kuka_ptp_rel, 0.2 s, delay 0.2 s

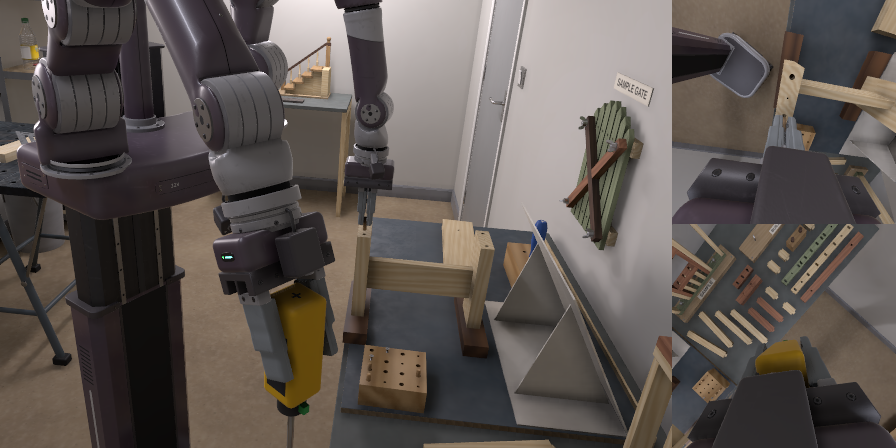R joints 15 36 7 88 6 26 -11, 587 -320 1248, 39 -6 -92, -15 -99 0, 46. L joints 19 -1 62 107 0 12 100, 294 268 1109, 0 0 -100, 87 49 0, 6. Torso joints 961. Base. Camera 848 -664 1572, -51 76 -41, 81 58 6

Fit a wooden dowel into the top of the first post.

R: GRIP(36.3)
L: PTP_REL {A1 0.05, A2 0.93, A3 0.62, A4 -0.67, A5 0.05, A6 -0.89, A7 -0.10}
L: GRIP(0.1)
